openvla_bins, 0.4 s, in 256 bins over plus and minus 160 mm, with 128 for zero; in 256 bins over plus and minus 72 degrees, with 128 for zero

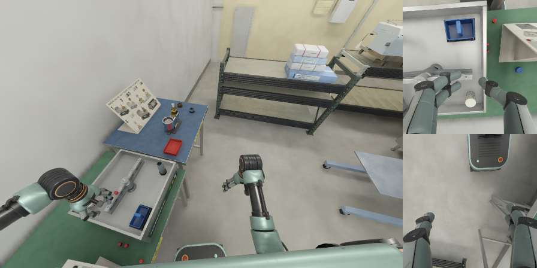R 191 274 710, 0 68 73, -100 5 -5, 126, tips 0 -75 146, 12 74 147, -12 74 147. L -415 304 573, 0 68 73, -37 68 -63, 30, tips 0 24 145, 12 -23 146, -12 -23 147. Base. Camera 1661, 0 -68 -74

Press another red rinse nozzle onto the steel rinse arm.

129 128 129 128 128 128 255 128 128 128 128 128 128 128 128 128 129 127 129 128 128 128 62 128 128 128 128 128 128 128 128 128 145 74 143
